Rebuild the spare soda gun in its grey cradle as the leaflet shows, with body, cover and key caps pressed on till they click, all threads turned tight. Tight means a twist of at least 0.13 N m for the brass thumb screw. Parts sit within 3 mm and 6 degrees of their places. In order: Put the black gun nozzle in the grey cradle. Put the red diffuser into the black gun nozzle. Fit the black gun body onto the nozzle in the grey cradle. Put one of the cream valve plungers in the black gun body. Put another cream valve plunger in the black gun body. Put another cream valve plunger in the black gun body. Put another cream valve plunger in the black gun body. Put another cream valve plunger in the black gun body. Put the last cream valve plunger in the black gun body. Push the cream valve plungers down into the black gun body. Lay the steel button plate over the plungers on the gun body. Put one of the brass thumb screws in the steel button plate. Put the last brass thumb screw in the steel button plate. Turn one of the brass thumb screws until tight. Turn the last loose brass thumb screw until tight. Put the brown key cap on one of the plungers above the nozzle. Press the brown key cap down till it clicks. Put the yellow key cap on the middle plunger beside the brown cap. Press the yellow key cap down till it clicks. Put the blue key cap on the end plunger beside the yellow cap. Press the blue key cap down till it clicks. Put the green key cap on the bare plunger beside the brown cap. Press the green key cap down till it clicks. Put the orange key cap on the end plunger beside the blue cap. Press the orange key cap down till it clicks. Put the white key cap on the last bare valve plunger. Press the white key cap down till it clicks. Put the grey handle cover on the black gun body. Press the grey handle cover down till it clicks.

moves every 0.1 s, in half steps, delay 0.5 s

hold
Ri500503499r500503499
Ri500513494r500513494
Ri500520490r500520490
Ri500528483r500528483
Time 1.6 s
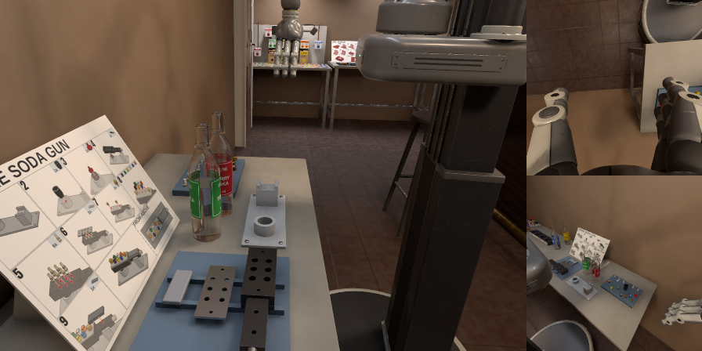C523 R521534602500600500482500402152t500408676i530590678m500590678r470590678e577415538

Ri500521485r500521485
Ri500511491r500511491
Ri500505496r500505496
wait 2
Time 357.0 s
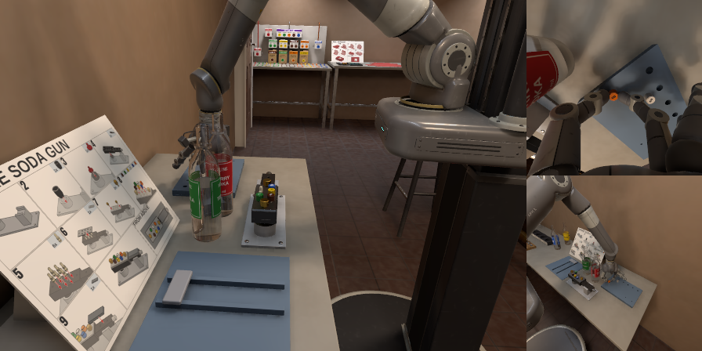C523 R461600485496600504427494568013t500480676i530624657m500516679r470624657e516455446

R500496500i500492506r500492506
R501490502t500507498i500492505r500492505
R509480507500498500500i500492505r500492505
R517468513500494500500i500492505r500492505
R537454525500482500500i500492505r500492505
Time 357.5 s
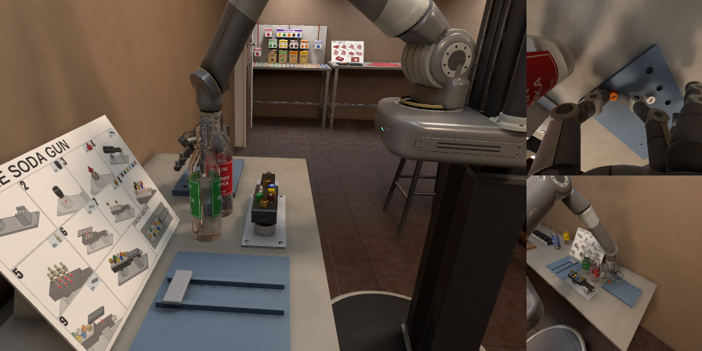C523 R461600485496600504427494568011t500480675i530617663m500515678r470617663e516455446

R553442533500466500500r500492504
R559442535498450499500
R555446532499438498500i500499500r500496502
R555452528501432498500r500497501
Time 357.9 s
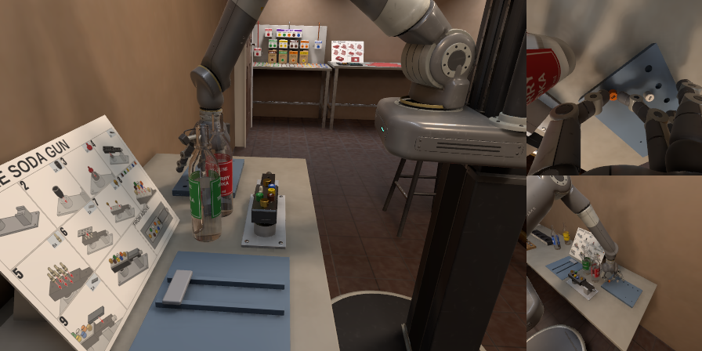C523 R461598485496600504426494567011t500480676i530607670m500515678r470607670e517453446

R554454523501432498500
R555456519501434498500i500497501r500498501
R555458518501432498500
R557460512499432498500i500496501e561466519
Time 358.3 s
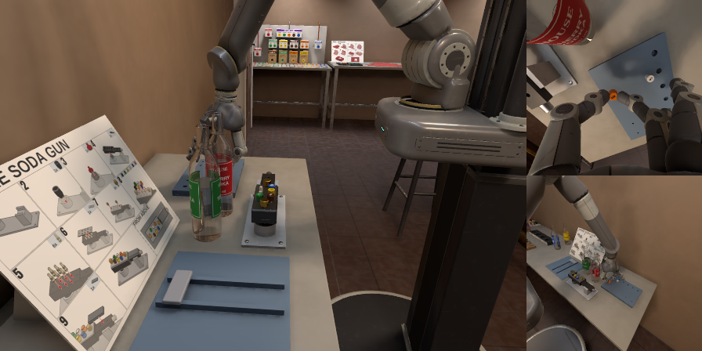C523 R472586492494600502412494547011t500480676i530600675m500515678r470598675e527441454

R557460503499434498500e561470511
R558464493501434498500e562470507
R557468483500432500500e562472501
R551474466499432498500
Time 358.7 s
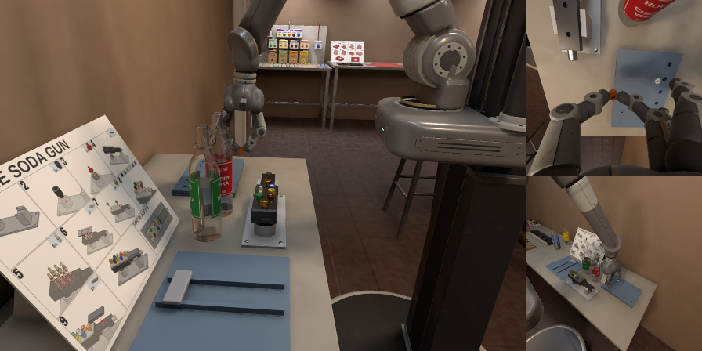C523 R482577496494600500400494502011t500480676i530599674m500515678r470595676e541430464

R541484449501432498500
R528496437501432498500
R515502432501432498500
R503508430498434499500
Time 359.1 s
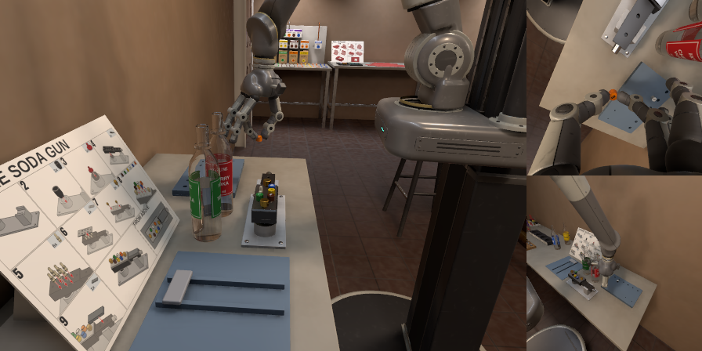C523 R495568498495600498413494452011t500480676i530595676m500515678r470595676e556423467

R495514430498434499500
R490516431501432498500
R486518430500432500500
R481520428498434499500
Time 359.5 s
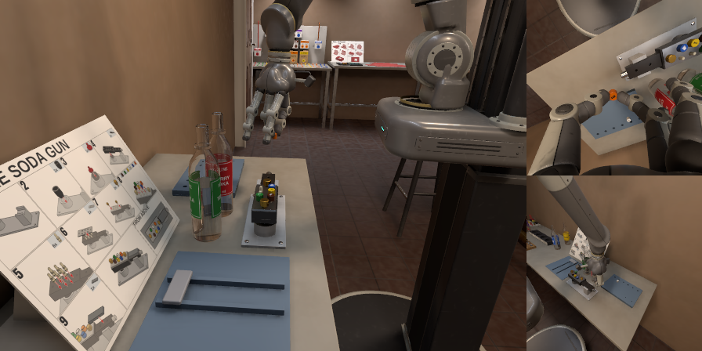C523 R507563487497600496456495411011t500480676i530595676m500515678r470595676e567418465

R475524425498436499500
R468528421500448500500
R466528420499462502500
R473526434498478501500
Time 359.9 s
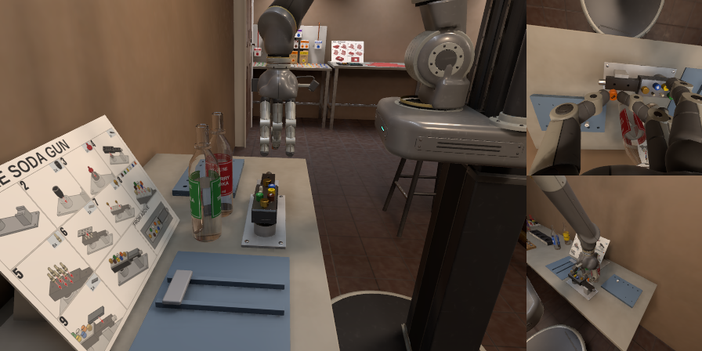C523 R506565472501600496507495400011t500480676i530595676m500515678r470595676e565419463

R477520454498492501500
R486514475
R495510488
R497506495
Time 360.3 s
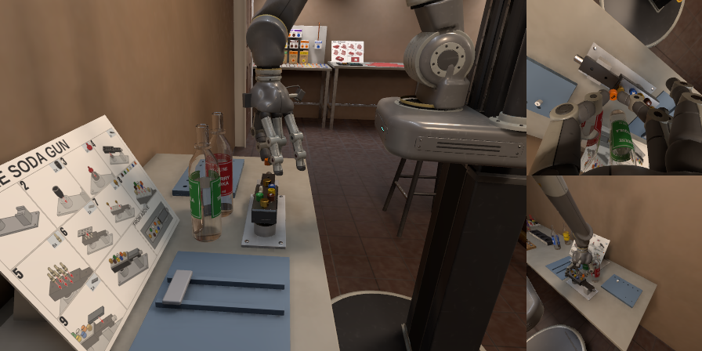C523 R502570457503600496548495413011t500480676i530595676m500515678r470595676e556422460

R498502499500500500500
hold
hold
hold
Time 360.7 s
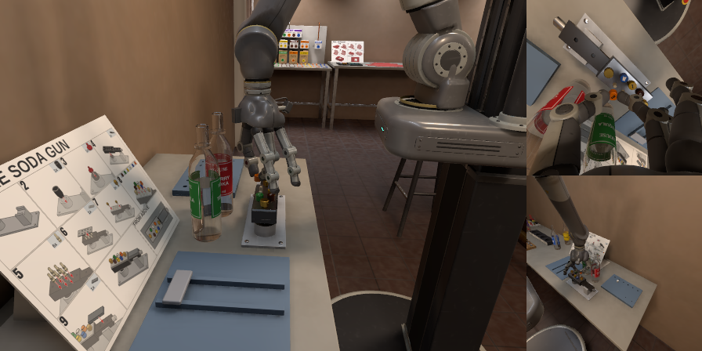C523 R496576444503600496561495421011t500480676i530595676m500515678r470595676e549425457

hold
hold
R507500504
R513502506
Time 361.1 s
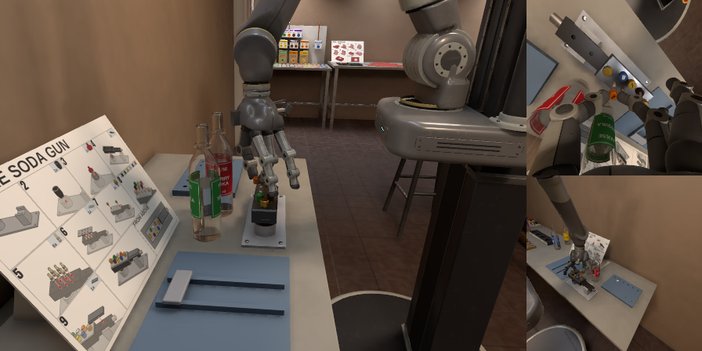C523 R495576443503600496561495421011t500480676i530595676m500515678r470595676e548426457

R513506506498500499500
R507510504
R504510501
R502508501
R500508500
R500508500
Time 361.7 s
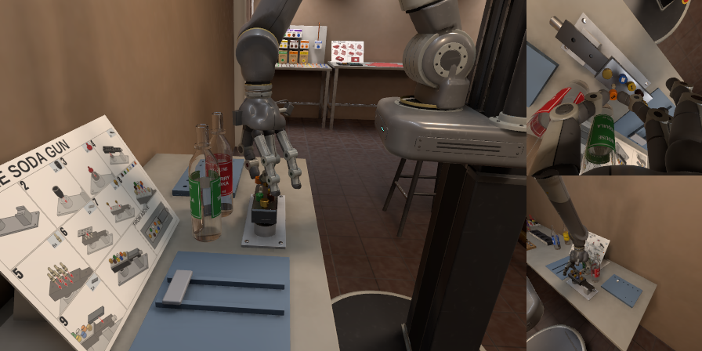C523 R497577444503600496561495421011t500480676i530595676m500515678r470595676e548426457

R500506500
R500504500
R500502500
hold
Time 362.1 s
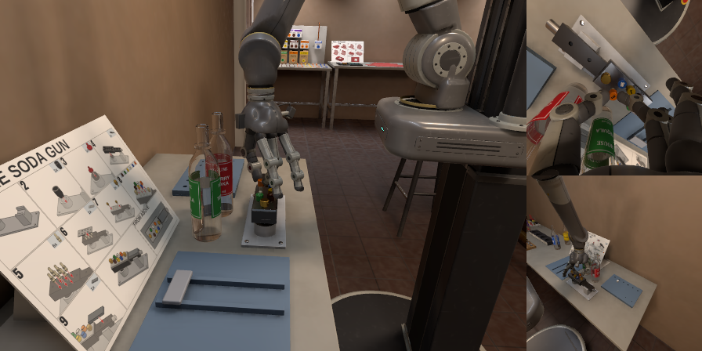C523 R498579444504600495561494421011t500480676i530595676m500515678r470595676e547426458

hold
Rt500504498m500495498
Rt500499500m500499500
Rt500498500m500501500
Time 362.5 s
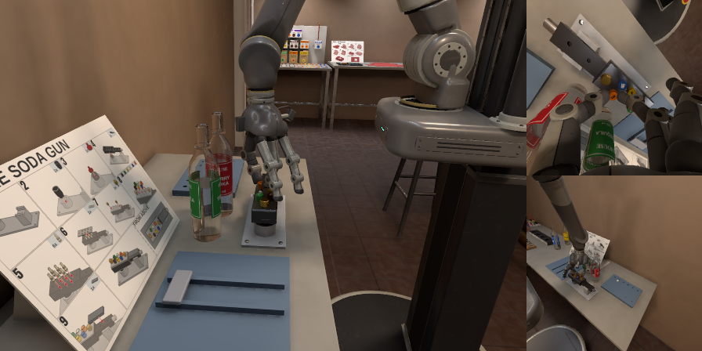C523 R498580444504600495561494421011t500480676i530595676m500515678r470595676e546427458

Rt500497500m500503500
Rt500496500m500504500
Rt500495500i500509496m500507500r500509496
Rt500497500i500516492r500517491
Rt500499500i500521488r500522486
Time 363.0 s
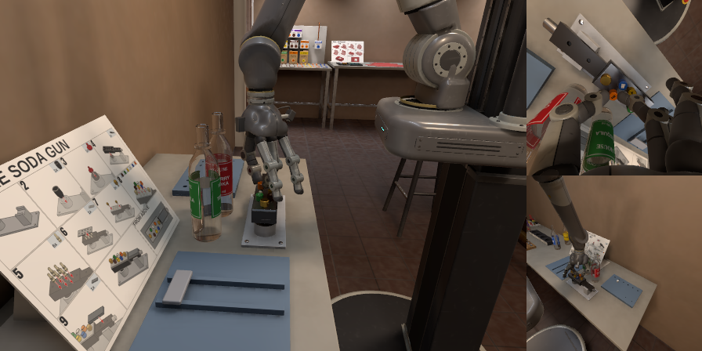C523 R498580444504600495561494421012t500480676i530595676m500515678r470595676e546427458

Ri500519488m500504500r500519487
Ri500514490r500513490
R500498500i500508493m500504500r500507494
R500494500r500504496
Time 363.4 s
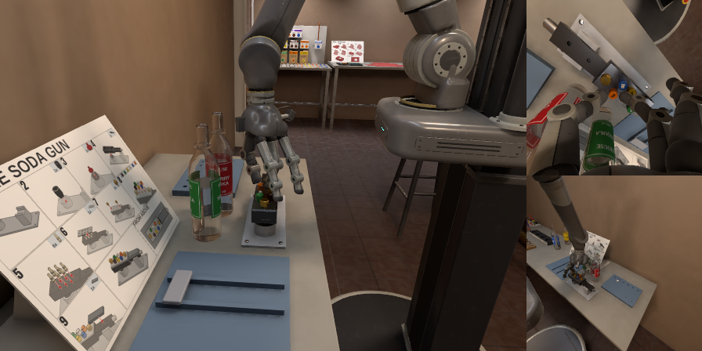C523 R498580444504600495561494421019t500476676i530595676m500519678r470595676e546427458

R500488500500502500500i500503497
R499480502502504501500m500499500
R498482506506510502500i500505496
R498490508507516504500i500505496
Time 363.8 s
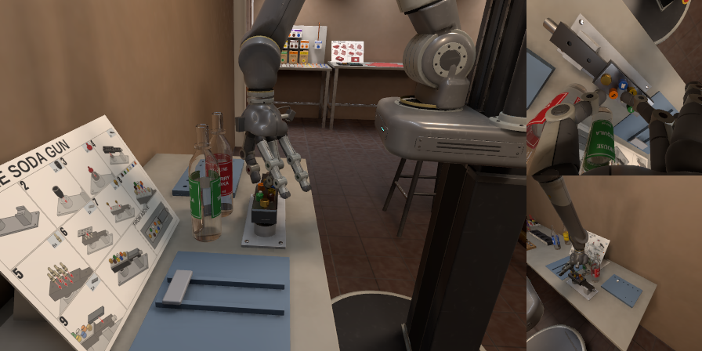C523 R498580444504600495561494421025t500474676i530620661m500522678r470620661e546427458

R495498509509520505500
R495500511509520505500i500501499
R495500511509520505500i500501499
R497500510509518505500
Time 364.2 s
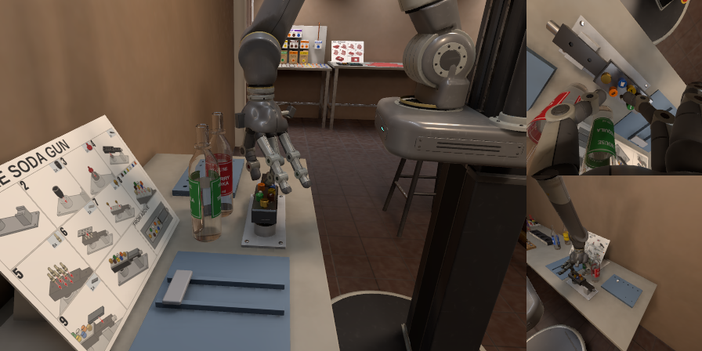C523 R498578444504600495560494420028t500474676i530620661m500525678r470624657e548426457

R498502508505512504500
R497506503503506503500
R499510502
R500512500
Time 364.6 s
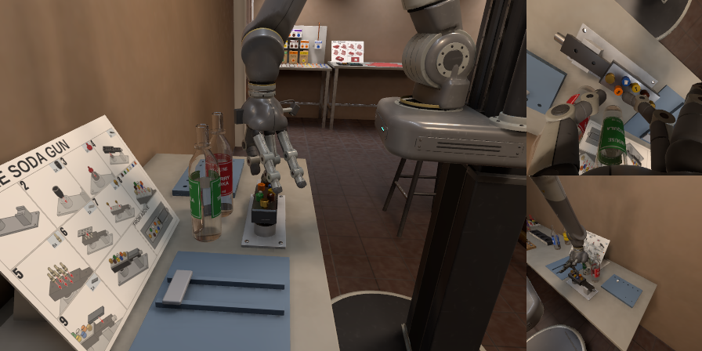C523 R497576447500600502548502412026t500474676i530624658m500524678r470624657e550425454

R499512502
R499510502
R500508500e494504492
R500506500e496504491
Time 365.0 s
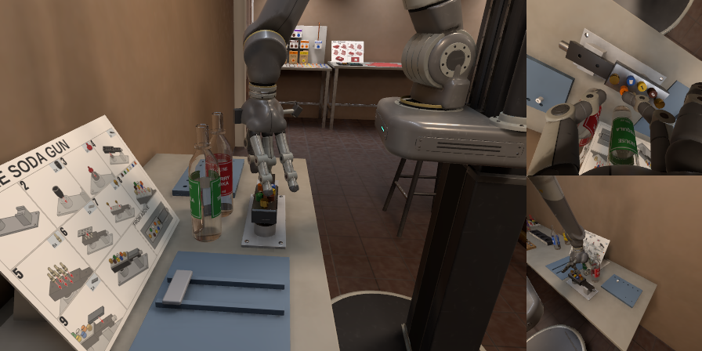C523 R496577448497600506538507408026t500474676i530623658m500524678r470624657e550425451

Rm500502502
hold
hold
R499498502t500497500m500507503
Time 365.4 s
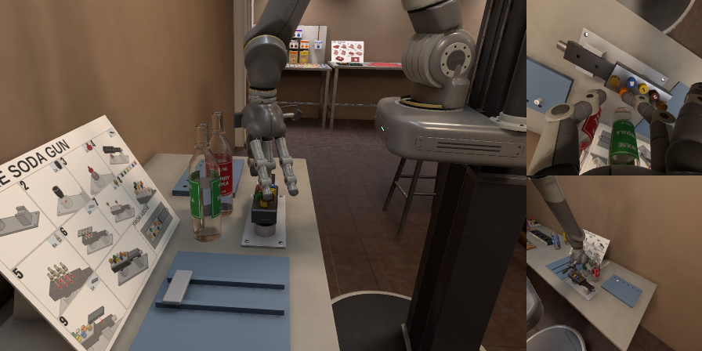C523 R496579449497600506538507408025t500474676i530623658m500523677r470624657e549426450

R501490504m500508503
R503486518t500497500m500507502
R505486535m500502500
R506490562m500498499
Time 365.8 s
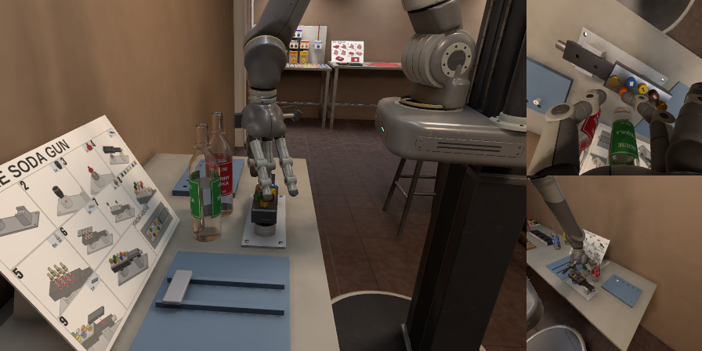C523 R496579448497600506538507408025t500474676i530623658m500522677r470624657e549426450

R505496585m500497498
R504500597500502500500
R499504601
R490504601
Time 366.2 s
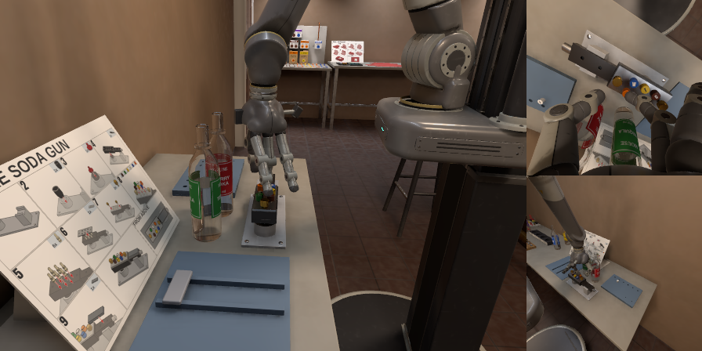C523 R496577450497600507538507408034t500472676i530623658m500529680r470624657e551425451

R482504601
R473506598500506500500
R464508592498514499500e465524538
R455510579496522499500
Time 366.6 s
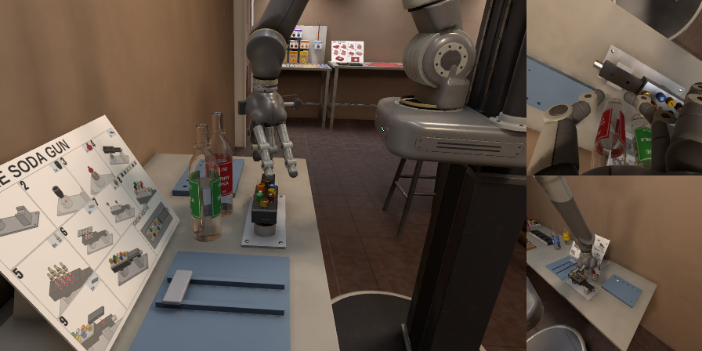C523 R497576470497600506538507408032t500471676i530623658m500527678r470624657e552424458

R449510565496530499500
R442512550496534499500
R435516538496534499500
R430520522496534501500
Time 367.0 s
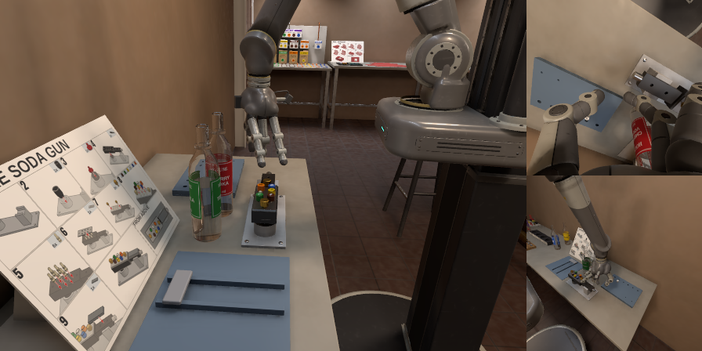C523 R492577492498600505535506406032t500471676i530623658m500527678r470624657e548427469

R429522509496534501500
R428524497496534501500
R430528484495532503500
R433530473495530503500
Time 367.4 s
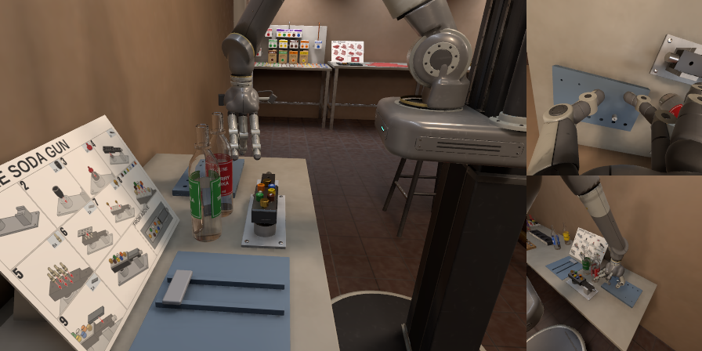C523 R480580506500600502512502401032t500471676i530623658m500527678r470624657e538434476

R438532468495524503500
R449530467497516503500
R464526473
R478518481
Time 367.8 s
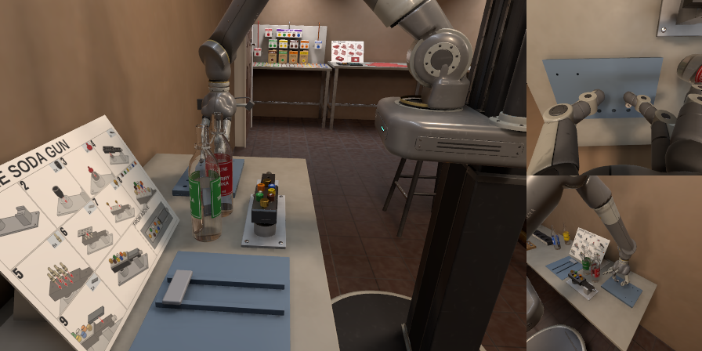C523 R464585507501600498485498401032t500471676i530623658m500527678r470624657e527444479

R490512491499500502500
hold
hold
hold
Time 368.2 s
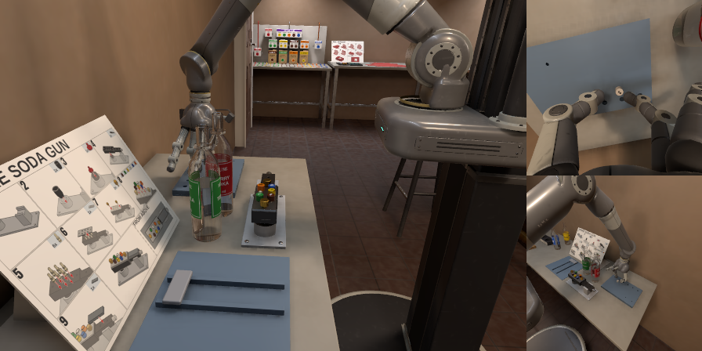C523 R451592500499600495470495405032t500471676i530623658m500527678r470624657e518453477

hold
hold
R500500500
hold
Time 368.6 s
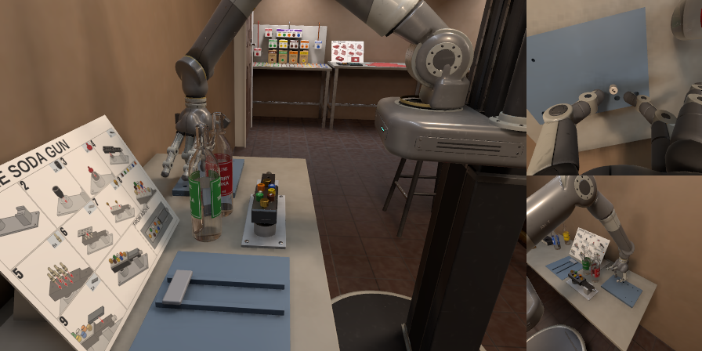C523 R449594498498600495470494405032t500471676i530623658m500527678r470624657e516456476

hold
R500510500t500505500m500495500
R500520500e489514495
R500524500t500505500
R499518498t500505500m500495500
R500512500t500505500m500495500
R500508500t500505500
R500506500t500505500m500495500
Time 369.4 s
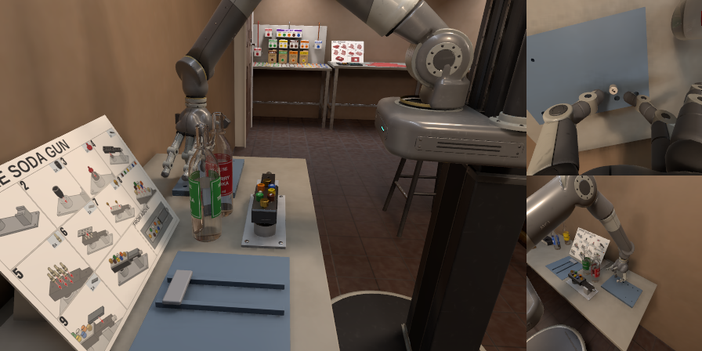C523 R449595498498600495470494405031t500472676i530623658m500526678r470624657e516456476

Rt500502500m500495500
Rt500502499i500501499m500496499r500499501
Rt500505498i500498501m500492497r500496504
Rt500508497i500494505m500489495r500493506
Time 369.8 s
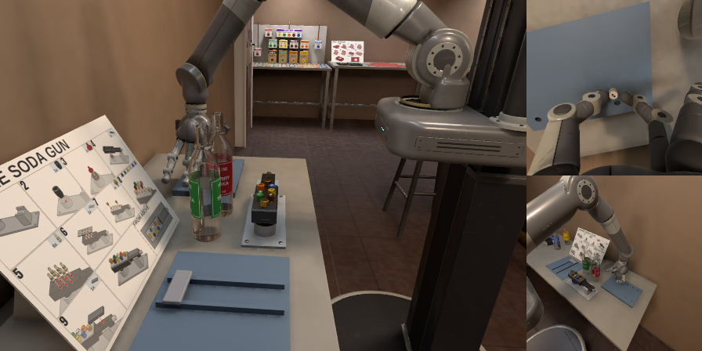C523 R449599498498600495470494405018t500478676i530623658m500519678r470624657e514459476

Ri500492507r500492506
Rt500509497i500493505m500488496r500492506
R500496500i500494504m500489496r500492506
R501490502t500508497i500495503r500492505
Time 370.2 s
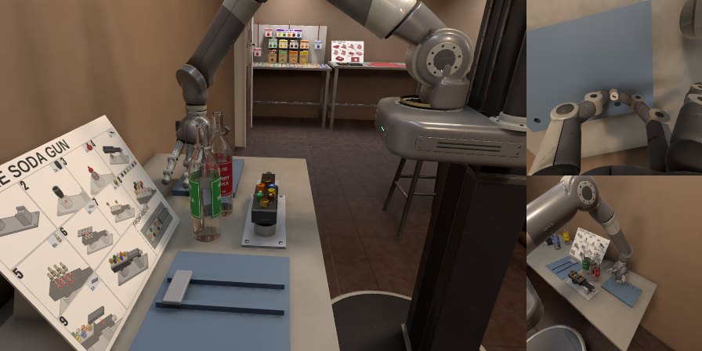C523 R449600498498600495470494405014t500480676i530623659m500517679r470624657e514460476

R509482513500498500500i500493504r500492505
R520478524500494500500i500493504m500488495r500492505
R537474537500486500500i500493504r500492505
R550472543501476498500i500494503r500492505
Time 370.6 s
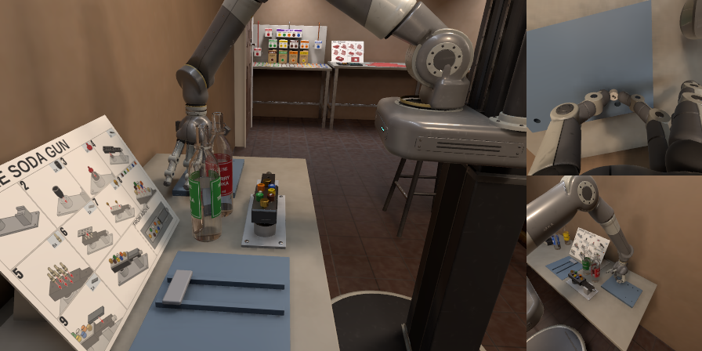C523 R449600498498600495470494405012t500481676i530613667m500516678r470616664e513460476

R556470536501468498500i500495503r500492504
R558472524500464500500
R557474510498464499500i500496501
R560474500501464498500i500499500r500498501
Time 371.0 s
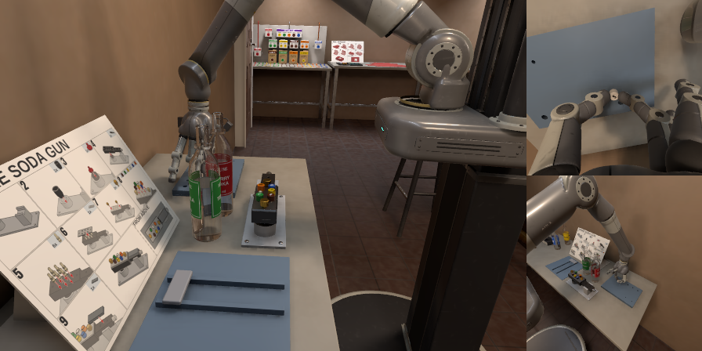C523 R451597500498600495471494404012t500481676i530606671m500517678r470607669e516457477

R558474487501464498500i500499500
R555474476500464500500i500498501
R551476466500464500500
R546478461499464498500
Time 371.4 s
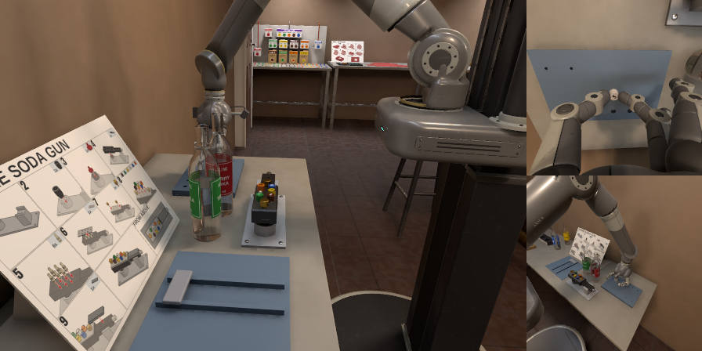C523 R462591508499600495491495401012t500481676i530600675m500517678r470598675e524449484

R541480456499464498500
R539482449501466498500
R538482444500466500500e528474468
R534482437500466500500e528474468
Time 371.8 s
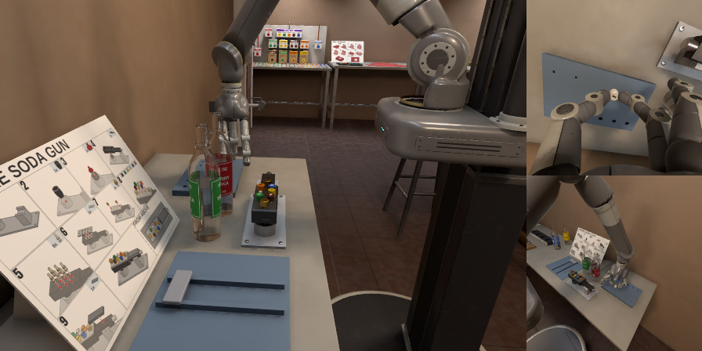C523 R475585507501600495519495402012t500481676i530597675m500517678r470595676e534440485

R534480422501472498500e531474465
R536480408499482498500e532474459
R532482399498492499500
R527484397
